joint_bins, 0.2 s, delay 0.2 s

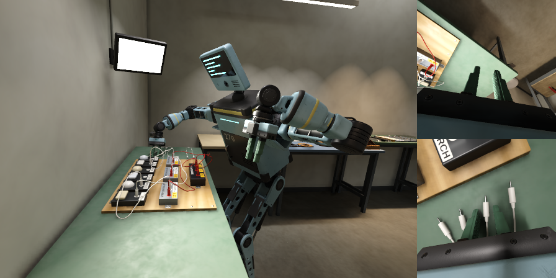R joints 98 89 -93 100 109 -53 124, 434 -479 5, 25 37 -90, 83 -55 0, 27. L joints 148 89 -95 127 -81 102 -139, 367 419 244, 20 1 -98, -3 100 0, 27. Torso joints 413. Base. Camera 849 909 443, -51 -83 -21, -86 51 5

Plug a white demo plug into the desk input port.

123 134 124 127 161 147 102 62 128 128 128 128 128 128 128 62 128 128 128 128
